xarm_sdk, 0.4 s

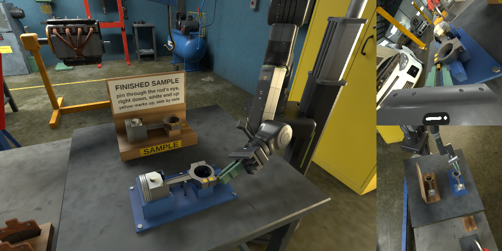R 310 596 54, 70 65 -30, 39 -69 -61, 14. Base. Camera 350 1003 465, 12 -85 -52, -99 -14 1
arm.set_servo_cartesian([310.4, 595.7, 54.3, -116.0, -47.3, -27.1])
arm.set_gripper_position(107)
base.move(0.0, 0.0, 0.0)

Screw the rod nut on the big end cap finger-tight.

arm.set_servo_cartesian([311.2, 595.0, 53.8, -169.9, -67.9, 20.0])
arm.set_gripper_position(222)
base.move(0.0, -0.1, 0.0)
